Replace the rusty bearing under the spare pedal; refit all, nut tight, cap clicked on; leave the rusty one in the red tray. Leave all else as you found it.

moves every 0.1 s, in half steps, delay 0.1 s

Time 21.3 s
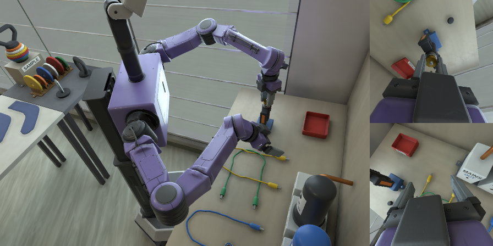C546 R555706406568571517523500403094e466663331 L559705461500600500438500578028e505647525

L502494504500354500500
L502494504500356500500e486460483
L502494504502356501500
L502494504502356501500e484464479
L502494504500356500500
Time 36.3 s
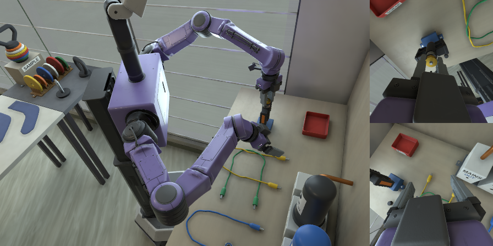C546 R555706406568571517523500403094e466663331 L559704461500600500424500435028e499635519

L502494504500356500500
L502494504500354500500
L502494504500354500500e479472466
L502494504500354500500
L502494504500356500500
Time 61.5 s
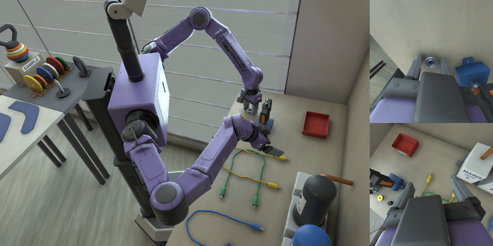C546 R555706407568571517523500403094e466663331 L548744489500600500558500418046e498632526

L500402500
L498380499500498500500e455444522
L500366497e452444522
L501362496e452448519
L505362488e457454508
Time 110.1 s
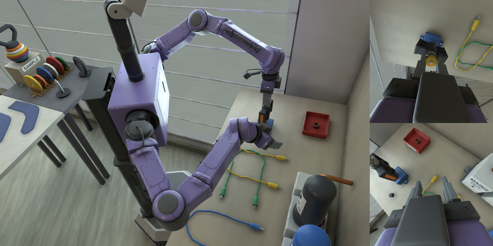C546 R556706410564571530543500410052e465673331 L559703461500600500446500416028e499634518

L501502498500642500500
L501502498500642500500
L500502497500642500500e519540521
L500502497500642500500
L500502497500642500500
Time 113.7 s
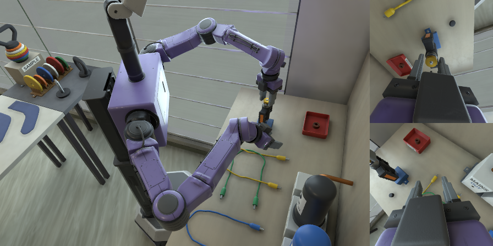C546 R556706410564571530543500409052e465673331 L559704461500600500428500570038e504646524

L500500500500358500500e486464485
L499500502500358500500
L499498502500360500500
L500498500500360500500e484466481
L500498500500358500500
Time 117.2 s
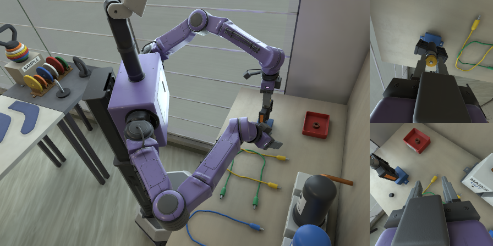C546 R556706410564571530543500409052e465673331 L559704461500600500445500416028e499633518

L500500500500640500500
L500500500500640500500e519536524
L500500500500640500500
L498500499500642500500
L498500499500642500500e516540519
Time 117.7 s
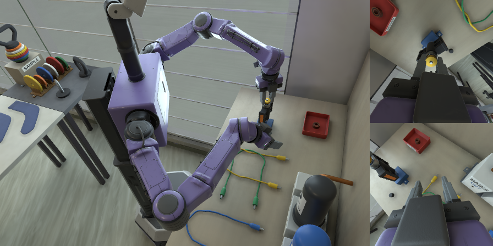C546 R556706410564571530543500410052e465673331 L559704461500600500400500501028e502641523

L498500499500642500500
L498500499500642500500
L498500499500642500500e512542513
L498500499500642500500
L498500499500642500500
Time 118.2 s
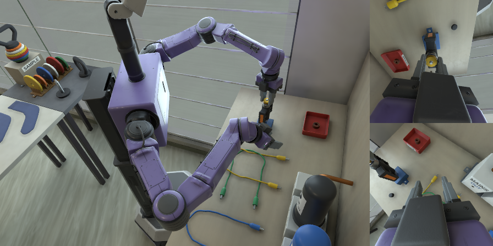C546 R556706410564571530543500409052e465673331 L559704461500600500448500585028e505649526

L498500499500642500500e510544506
L498500499500642500500
L498500499500640500500
L498500499500640500500e507540501
L500500500500618500500
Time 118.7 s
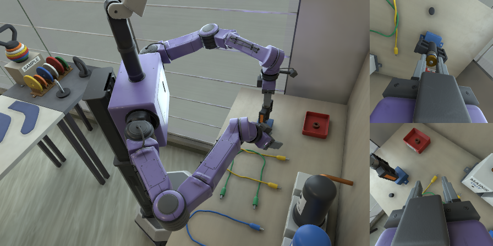C546 R556706410564571530543500409052e465673331 L559704461500600500544500590028e507657527

L500500500500576500500
hold
hold
hold
hold
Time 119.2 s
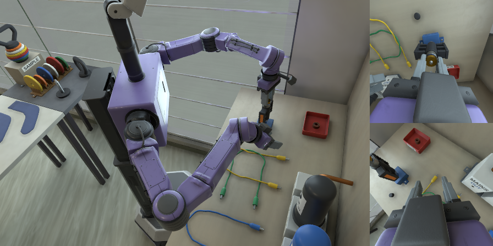C546 R556706410564571530543500409052e465673331 L559704461500600500571500571028e507660526

L500500500500500500510
hold
hold
hold
L499500502500492500500
L499500502500456500500
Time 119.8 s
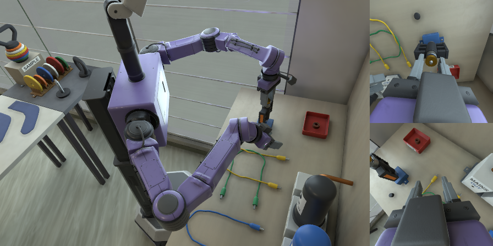C546 R556706410564571530543500409052e465673331 L559704461500600500570500571038e507659526

L500500500500412500500e496474499
L498500499500380500500
L498500499500364500500e494466498
L500498500500360500500
L500498500500358500500
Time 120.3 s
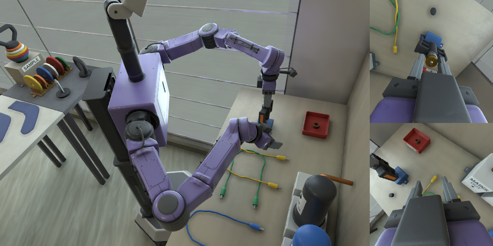C546 R556706410564571530543500409052e465673331 L559704461500600500500500600038e506653526

L500500500500358500500e491462492
L500500500500358500500
L500500500500358500500e489466491
L499498502500360500500
L499498502500360500500
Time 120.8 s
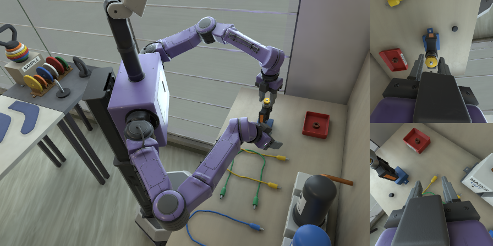C546 R556706410564571530543500409052e465673331 L559704461500600500416500554038e504645525

L499498502500358500500e487464484
L502500501500358500500
L500500500500358500500
L502500501500358500500e484466479
L500498500500358500500
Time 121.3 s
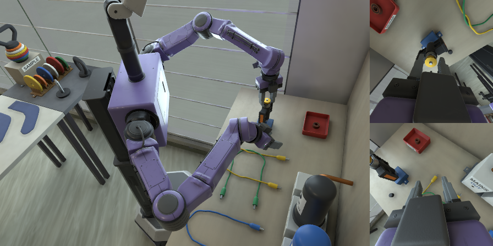C546 R556706410564571530543500409052e465673331 L559704461500600500410500457038e501637521

L500498500500360500500
L500498500500360500500e481470473
L500500500500360500500
L500500500500358500500
L502500501500358500500e481474470
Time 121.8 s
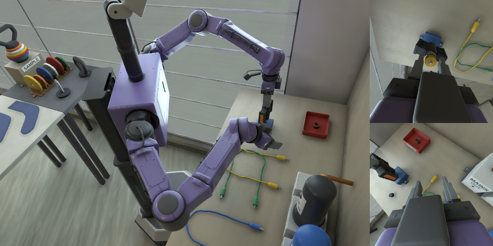C546 R556706410564571530543500409052e465673331 L559704461500600500487500401038e497631515

L500498500500358500500
L499498502500358500500
L499500502500358500500
L500500500500358500500e477482465
L500500500500366500500
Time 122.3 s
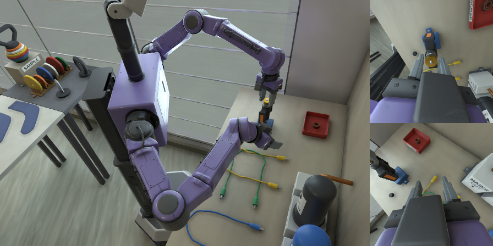C546 R556706410564571530543500409052e465673331 L559704461500600500577500437038e493626507

L500498500500404500500
L502498501
L502500501501480498500
L500500500500494500472
hold
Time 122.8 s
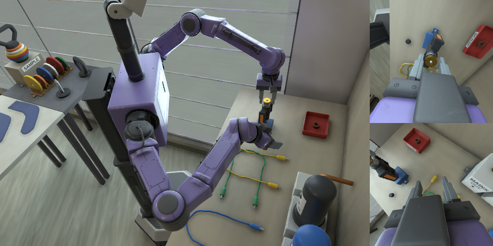C546 R556706410564571530543500409052e465673331 L559704461500600500597500475028e491625504

hold
hold
L500500500500508500500
L500500500500546500500
L500500500500588500500
L500500500500620500500e520514538
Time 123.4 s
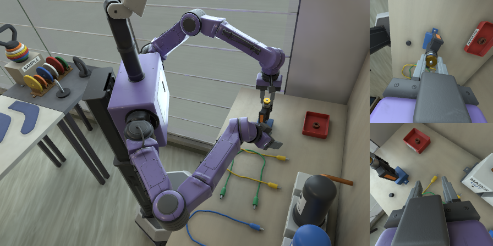C546 R556706410564571530543500410052e465673331 L559704461500600500590500455028e492626505

L500500500500636500500
L500500500500640500500
L500500500500642500500
L500500500500642500500e523526538
L500500500500642500500
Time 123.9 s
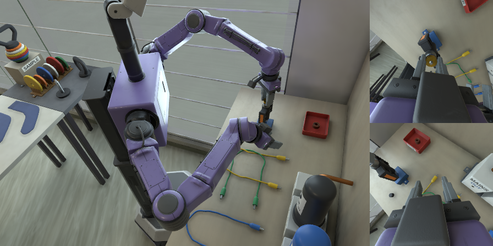C546 R556706410564571530543500409052e465673331 L559704461500600500513500401028e496629513

L500500500499640502500
L500500500500640500500e522534532
L500500500500640500500
L500500500500642500500
L500500500502642501500
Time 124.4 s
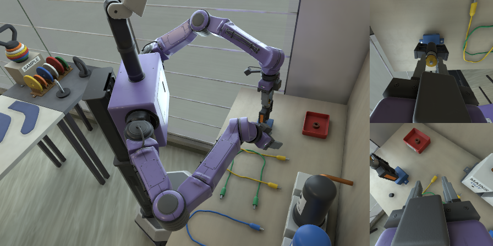C546 R556706410564571530543500409052e465673331 L559704461500600500423500436028e500636520

L500500500502642501500e518538518
L500500500500642500500
L498500499500642500500
L498500499500642500500e515538516
L498500499500640500500
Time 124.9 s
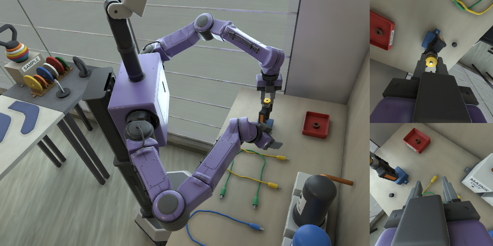C546 R556706410564571530543500409052e465673331 L559704461500600500405500531028e503643524

L498500499500640500500e515544513
L498500499500642500500
L498500499500642500500
L498500499500642500500e512544508
L498500499500642500500
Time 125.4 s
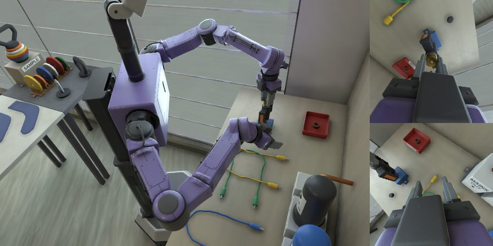C546 R556706410564571530543500410052e465673331 L559704461500600500475500597028e506651526

L498500499502642501500
L498500499502642501500e508540497
L500500500502634501500
L500500500500596500500
L500500500500554500500
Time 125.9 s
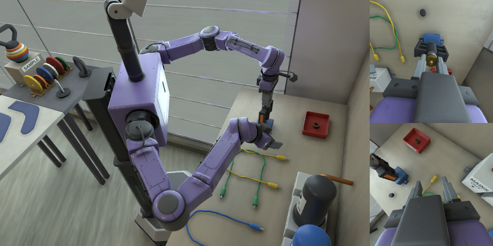C546 R556706410564571530543500409052e465673331 L559704461500600500564500577028e507659527

hold
hold
hold
hold
L500500500500500500510
hold
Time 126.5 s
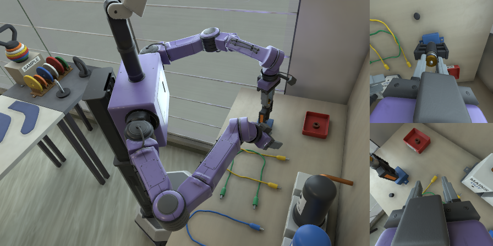C546 R556706410564571530543500409052e465673331 L559704461500600500571500571028e507660526

hold
hold
L498500499500476500500
L497500500500432500500e497484503
L500500500500394500500
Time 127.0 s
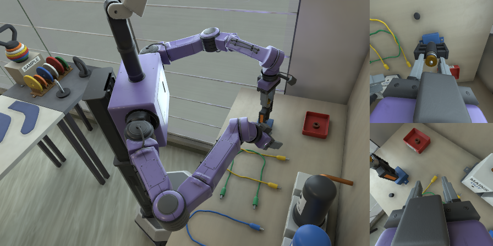C546 R556706410564571530543500409052e465673331 L559704461500600500566500575038e507659526

L499500502500370500500
L500500500500362500500e493464496
L500498500500360500500
L500498500500358500500
L500498500500358500500e490462494
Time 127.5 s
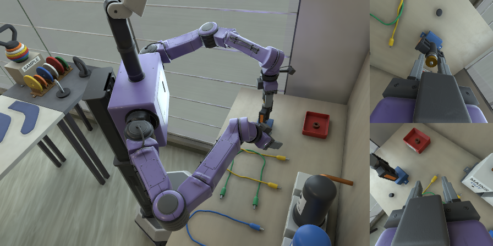C546 R556706410564571530543500409052e465673331 L559704461500600500481500598038e506651526

L500498503500358500500
L499500502500358500500
L500500500500358500500e488464487
L500500500500358500500
L500498500500358500500
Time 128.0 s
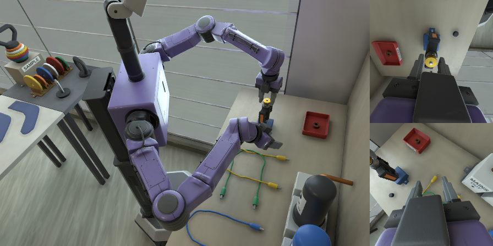C546 R556706410564571530543500409052e465673331 L559704461500600500407500536038e503643524

L500498500500360500500e486466483
L500498500500360500500
L500500500500358500500
L500500500500358500500e483468477
L500500500500358500500
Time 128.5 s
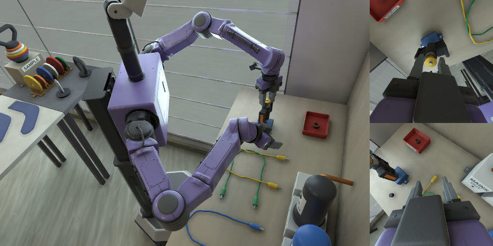C546 R556706410564571530543500409052e465673331 L559704461500600500420500440038e500636519

L499498502500360500500
L500498503500358500500
L500498500500358500500e481474470
L500500500500358500500
L500500500500360500500
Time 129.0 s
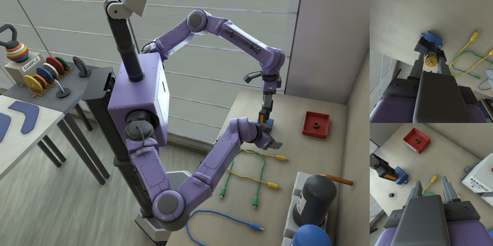C546 R556706410564571530543500409052e465673331 L559704461500600500508500400038e496630513

L500500500500360500500
L502500501501358498500e479480463
L500498500501358498500
L500498500500382500500
L500500500498426499500
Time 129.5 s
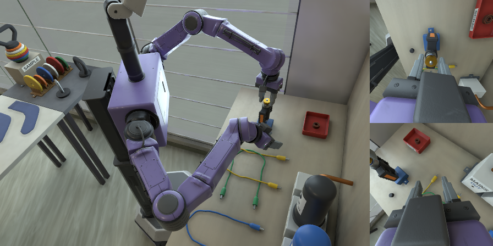C546 R556706410564571530543500409052e465673331 L559704461500600501588500453038e492626505

hold
hold
L499500502500498500472
hold
hold
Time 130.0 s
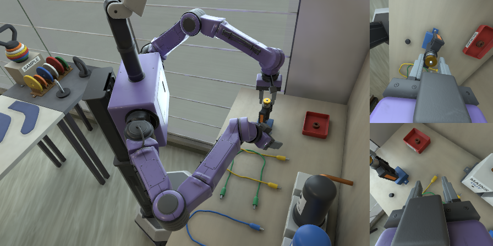C546 R556706410564571530543500409052e465673331 L559704461500600500597500474028e491625504

hold
L500500500500524500500
L500500500500566500500
L500500500500606500500e518514531
L500500500500630500500
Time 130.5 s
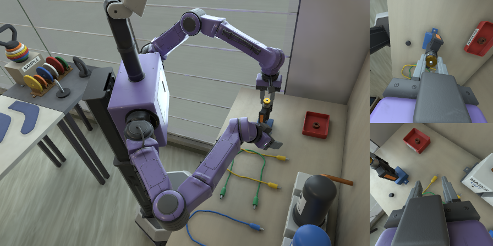C546 R556706410564571530543500409052e465673331 L559704461500600500590500455028e492626506

L500500500500638500500
L500500500500640500500e523524538
L500500500500642500500
L500500500500642500500
L500500500500642500500e523530535
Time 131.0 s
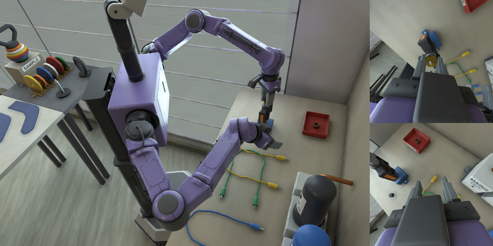C546 R556706410564571530543500410052e465673331 L559704461500600500513500401028e496630514

L500500500500642500500
L500500500500640500500
L500500500500640500500e519534527
L500500500500640500500
L500500500500642500500e519538524
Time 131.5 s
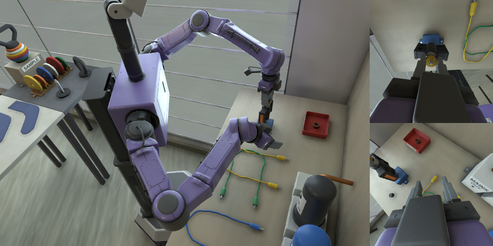C546 R556706410564571530543500409052e465673331 L559704461500600500423500436028e500637520

L500500500500642500500
L500500500500642500500e517540520
L500500500500642500500
L500500500500642500500
L498500499500642500500e512540513
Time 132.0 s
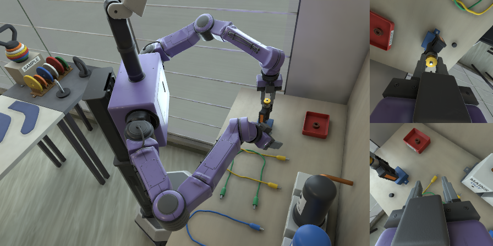C546 R556706410564571530543500409052e465673331 L559704461500600500405500531028e504644524

L498500499500642500500
L498500499500640500500
L498500499500640500500e511542509
L498500499500642500500
L500500500500642500500
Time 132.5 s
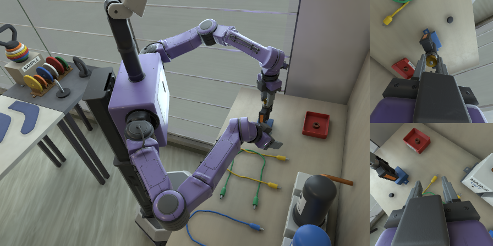C546 R556706410564571530543500409052e465673331 L559704461500600500475500597028e506652526

L500500500500642500500e509542502
L500500500500642500500
L500500500500618500500
L500500500500574500500
L500500500500534500500
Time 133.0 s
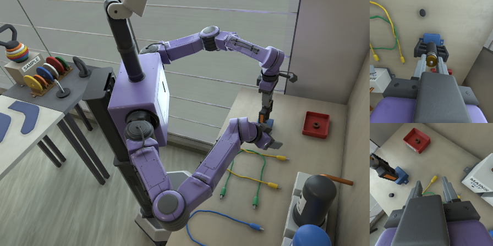C546 R556706410564571530543500409052e465673331 L559705461500600500564500577028e507659526

hold
hold
hold
L500500500500500500510
hold
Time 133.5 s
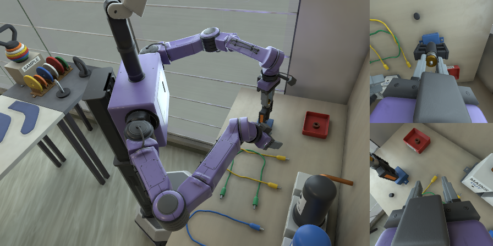C546 R556706410564571530543500409052e465673331 L559705461500600500570500571031e507660526

hold
hold
L498500499500494500500
L498500499500458500500e497494503
L500500500500414500500
L499500502500382500500
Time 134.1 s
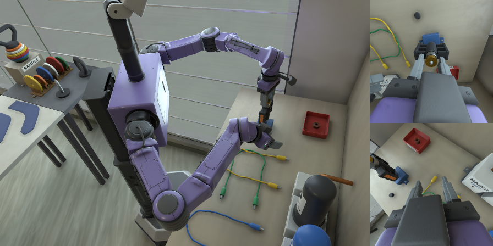C546 R556706410564571530543500409052e465673331 L559705461500600500562500579038e507658526

L500498503500368500500e493464499
L499498502500364500500
L500498500500362500500e491464495
L500498500500362500500
L500500500500362500500e491466492
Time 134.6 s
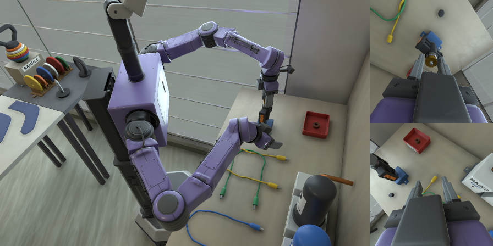C546 R556706410564571530543500409052e465673331 L559704461500600500473500596038e506651526

L500500500500362500500
L500500500500362500500
L500498500500362500500e489464488
L500498500500362500500
L499500502500362500500
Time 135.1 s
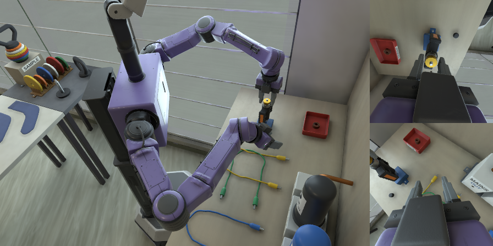C546 R556706410564571530543500409052e465673331 L559705461500600500405500531038e503643523

L499500502500362500500e486466483
L500500500500362500500
L500498500500362500500
L500498500500362500500e484468476
L500498500500362500500
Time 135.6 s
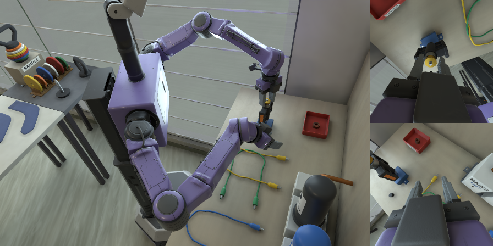C546 R556706410564571530543500409052e465673331 L559705461500600500421500438038e500636519

L499500502500362500500
L500500503500362500500e482472472
L500500500500364500500
L500500500500364500500
L500498500500362500500e480478467
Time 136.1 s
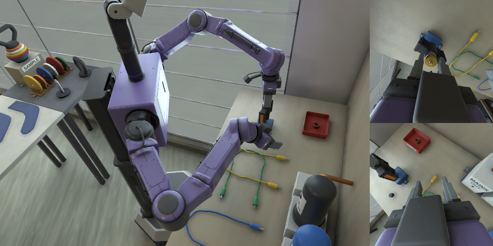C546 R556706410564571530543500409052e465673331 L559705461500600500507500400038e496630513

L500498500500368500500
L502498501500406500500
L502500501500448500500
hold
L500500500500494500472
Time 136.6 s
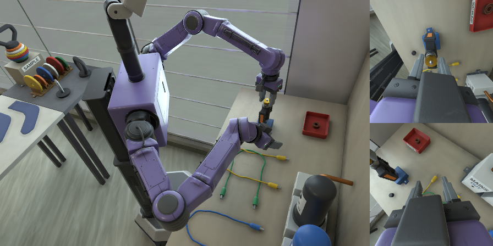C546 R556706410564571530543500409052e465673331 L559705461500600500570500429038e493627508

hold
hold
hold
L500498500500508500500
L500500500500546500500
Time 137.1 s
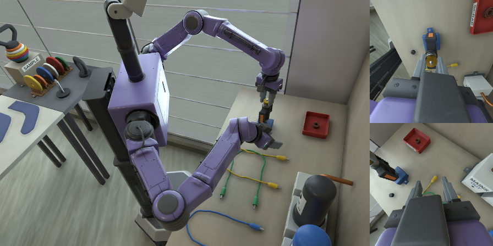C546 R556706410564571530543500410052e465673331 L559705461500600500571500429028e493627508

L500500500500588500500
L500500500500622500500e520520535
L500500500500636500500
L500500500500640500500
L500500500500642500500
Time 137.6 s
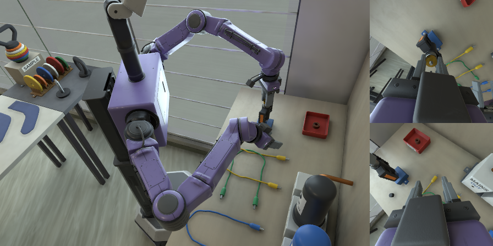C546 R556706410564571530543500410052e465673331 L559705461500600500500500400028e497631514

L500500500500642500500e521532534
L500500500500642500500
L500500500500642500500
L500500500500642500500e519536527
L500500500500642500500
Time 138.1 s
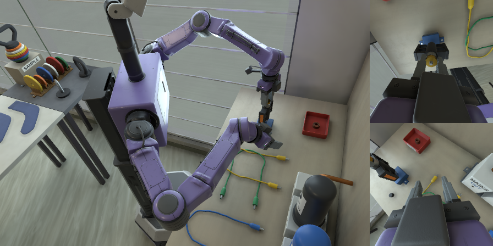C546 R556706410564571530543500409052e465673331 L559705461500600500415500447028e501637520

L498500499499642502500
L498500499500642500500e516540521
L498500499500642500500
L498500499500642500500
L498500499500642500500e514540512
